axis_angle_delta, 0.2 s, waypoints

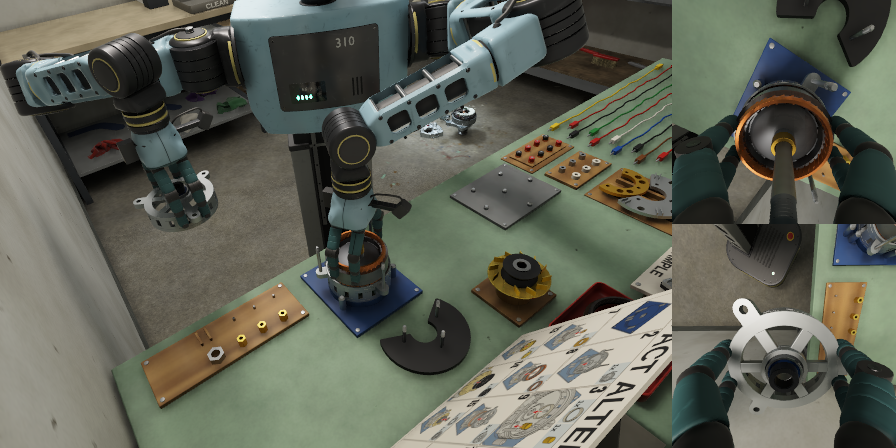R 313 -279 200, 0 0 -100, 87 49 0, 101, tips 19 -58 132, 19 59 132, -19 59 132, -19 -59 132. L 385 1 89, 0 0 -100, 86 -51 0, 92, tips 19 54 132, 19 -54 132, -19 -54 132, -19 55 132. Base. Camera 917 -51 611, -76 3 -65, 11 99 -9

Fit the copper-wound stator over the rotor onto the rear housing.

right position: 0.0 0.0 0.1; gripper: 8.6; thumb: -0.1 3.1 0.2; index: 0.1 -4.8 -0.1; middle: 0.1 -4.7 -0.1; ring: 0.2 4.4 0.0
left position: 0.0 0.0 -0.6; gripper: 7.8; thumb: -0.1 -3.4 -0.1; index: 0.2 5.4 -0.8; middle: 0.2 5.0 -0.6; ring: 0.2 -5.3 -0.7
base: 0.0 0.0 0.0
